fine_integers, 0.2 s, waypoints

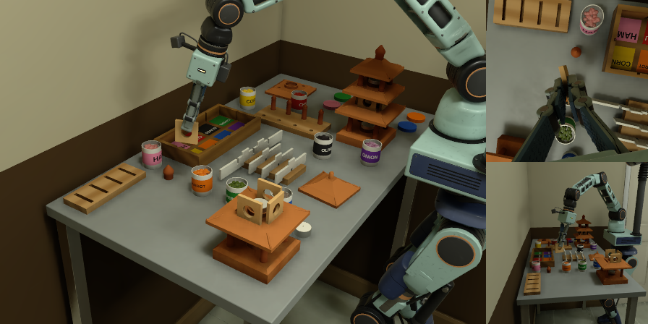R 538 429 180, 25 12 -96, 41 -91 0, 6. Base. Camera -194 1317 748, 47 -72 -51, -83 -56 4
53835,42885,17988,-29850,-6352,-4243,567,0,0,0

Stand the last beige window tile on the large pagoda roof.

50826,44154,18988,-28931,-8705,-4261,0,2,30,1
